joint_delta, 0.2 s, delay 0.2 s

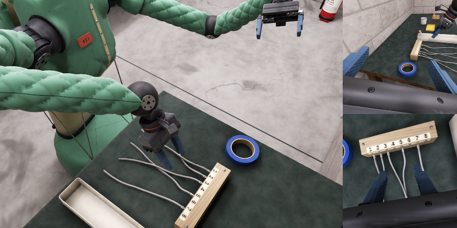R joints -24 130 23 126 -95 51 73, 703 -353 155, 49 -7 -87, -15 -99 0, 50. L joints 57 31 -22 100 102 -68 134, 833 121 318, 21 -96 -18, -94 -15 -31, 110. Torso joints 476. Camera 881 -739 875, -28 57 -78, 89 45 1

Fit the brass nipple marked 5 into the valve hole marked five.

done
